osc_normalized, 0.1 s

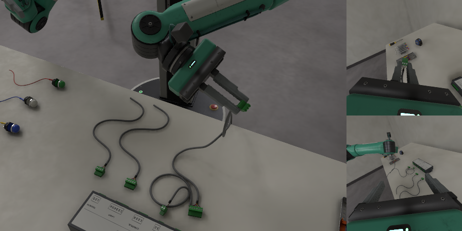R 593 -123 321, 45 84 -31, 85 -51 -15, 110. L 742 358 265, 28 90 -35, 77 -42 -48, 14. Camera 1200 375 695, -66 -20 -72, -29 96 0

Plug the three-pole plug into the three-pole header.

[0.000, -0.002, 0.000, 0.000, 0.000, 0.000, -1.00, 0.011, -0.010, 0.064, 0.062, -0.001, 0.093, 1.00]
